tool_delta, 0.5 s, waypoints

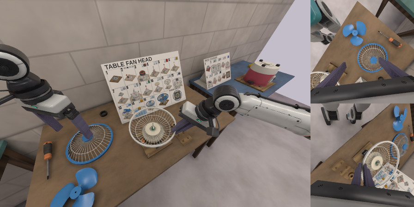R 96 425 271, -42 89 15, -86 -45 26, 8. L -311 343 215, 0 100 0, -97 0 23, 128. Base. Camera 572, 0 68 73, 100 0 0

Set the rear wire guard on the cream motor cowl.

R499499503499500500492 L499500500500500501500 B500500500
